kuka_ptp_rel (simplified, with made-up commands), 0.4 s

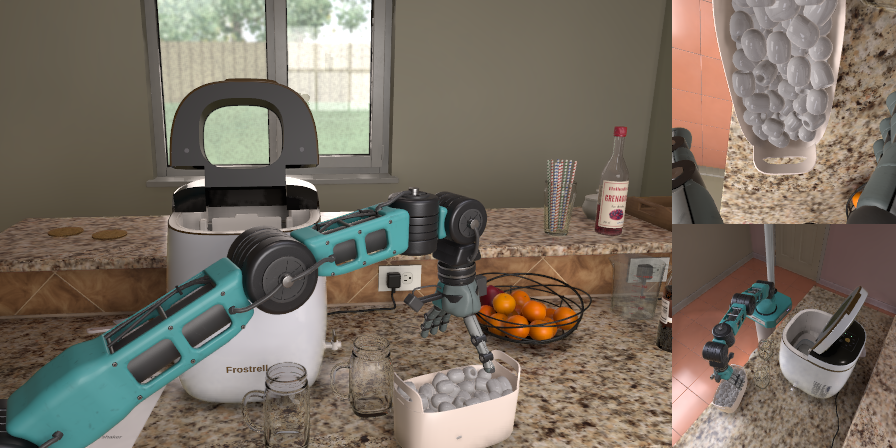R joints 67 56 34 1 84 -89, 284 -615 161, 4 -10 -99, 93 36 0, 106, tips 0 -75 115, 19 74 117, 0 74 116, -19 73 116. Camera -582 -349 600, 97 -7 -25, -7 -100 0

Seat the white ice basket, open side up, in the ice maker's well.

PTP_REL {A1 0.18, A2 3.95, A3 -1.77, A4 -0.29, A5 1.50, A6 1.79}
